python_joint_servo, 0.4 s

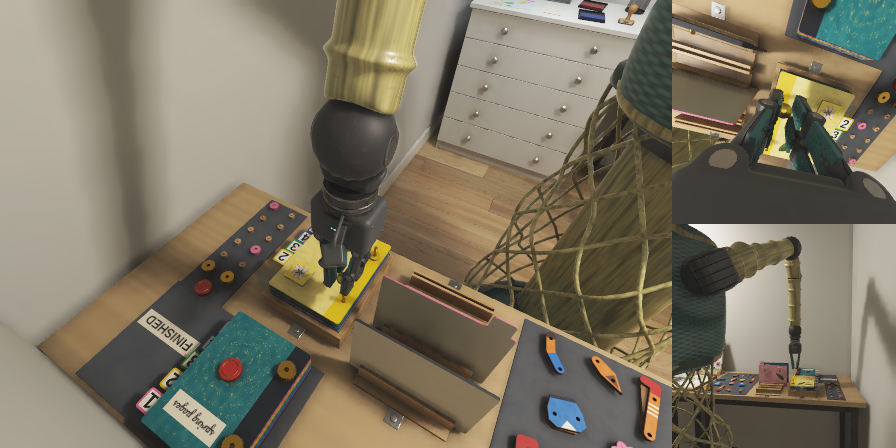R joints 120 -7 13 105 -27 -17 4, 681 -56 942, 0 0 -100, 56 -83 0, 15. Torso joints 846. Base. Camera 834 220 1375, -31 -62 -72, -91 42 3
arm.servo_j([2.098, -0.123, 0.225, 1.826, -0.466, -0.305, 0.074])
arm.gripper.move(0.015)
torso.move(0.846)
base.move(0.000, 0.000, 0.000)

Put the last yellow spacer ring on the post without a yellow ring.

arm.servo_j([2.050, -0.142, 0.207, 1.806, -0.465, -0.271, 0.080])
arm.gripper.move(0.012)
